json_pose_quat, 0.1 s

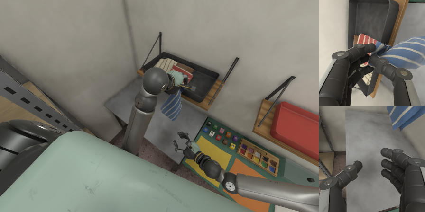R 388 15 226, 47 77 -43, 88 -40 25, 34, tips 0 -27 145, 23 25 147, 0 25 147, -23 25 147. L 528 91 532, 75 -19 -63, -64 6 -77, 0, tips 0 5 143, 23 -3 144, 0 -11 147, -23 -2 144. Base. Head 23 54. Camera 121 27 912, 53 23 -81, 39 -92 0
{"right": {"position": [0.388, 0.015, 0.226], "rotation": [0.192, -0.673, -0.511, -0.499], "gripper": 0.034, "thumb": [0.000, -0.027, 0.145], "index": [0.023, 0.025, 0.147], "middle": [0.000, 0.025, 0.147], "ring": [-0.023, 0.025, 0.147]}, "left": {"position": [0.528, 0.091, 0.532], "rotation": [0.245, -0.589, 0.685, -0.351], "gripper": 0.000, "thumb": [0.000, 0.005, 0.143], "index": [0.023, -0.003, 0.144], "middle": [0.000, -0.011, 0.147], "ring": [-0.023, -0.002, 0.144]}, "base": [0.000, 0.000, 0.000], "head": [0.397, 0.950]}

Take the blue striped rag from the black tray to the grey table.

{"right": {"middle": [0.000, 0.026, 0.147]}, "left": {"position": [0.522, 0.103, 0.508], "rotation": [0.237, -0.590, 0.696, -0.333], "thumb": [0.000, -0.002, 0.139], "middle": [0.000, -0.002, 0.144], "ring": [-0.023, -0.002, 0.145]}, "head": [0.395, 0.948]}
